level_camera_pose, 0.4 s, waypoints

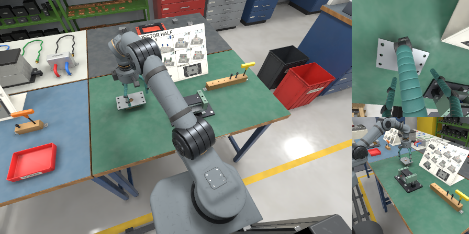R -230 684 622, -1 100 1, 21 -1 98, 127. Base. Camera 748, 0 82 57, 100 0 0
R443671406499600501521499598127 B500500500

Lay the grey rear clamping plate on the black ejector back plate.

R444679406499600501521499598127
